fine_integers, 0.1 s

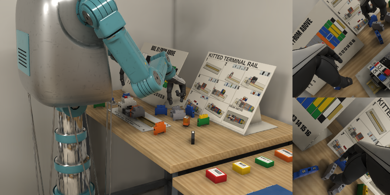R 489 -34 895, 0 0 -100, 99 11 0, 29, tips 15 16 124, 16 77 125, 6 43 74. L 377 199 945, -1 0 -100, -100 10 1, 35, tips 15 -13 125, 15 -81 126, 6 -44 74. Base. Camera -498 -1468 1402, 48 83 -27, 87 -50 0
48871,-3445,89480,20880,23406,16,2939,1542,1574,12401,1551,7700,12515,637,4326,7409,37660,19894,94495,21085,-23200,-30,3484,1477,-1274,12477,1482,-8125,12551,643,-4392,7422,0,0,0

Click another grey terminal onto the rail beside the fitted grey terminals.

48922,-3356,87779,20875,23415,42,1772,1642,2874,12301,1651,6500,12415,637,4326,7109,37668,19897,94490,21086,-23201,-31,3454,1482,-1283,12479,1486,-8130,12549,644,-4393,7432,0,6,-1
